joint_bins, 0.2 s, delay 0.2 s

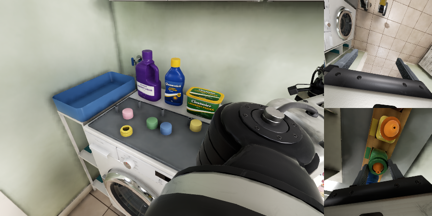R joints 97 133 -94 36 -94 87 -124, -187 -738 123, 0 0 -100, 45 -89 0, 54. L joints 152 29 -120 90 -39 97 -130, 379 140 451, 0 0 -100, 0 100 0, 110. Torso joints 472. Base. Head -63 34. Camera 80 -79 513, 37 -74 -56, -89 -45 0

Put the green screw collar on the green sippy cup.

127 129 127 130 130 127 200 92 128 128 128 128 128 128 128 255 128 128 128 128 128 128
